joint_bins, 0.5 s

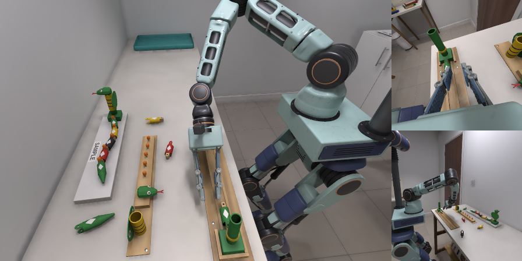R joints 49 62 57 125 2 19 80, 410 209 83, 0 76 -65, 100 0 -1, 31. Torso joints 348. Base. Camera 478 553 589, -7 -77 -63, -100 10 -1

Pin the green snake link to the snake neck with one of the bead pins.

126 134 122 59 126 191 122 56 128 128 128 128
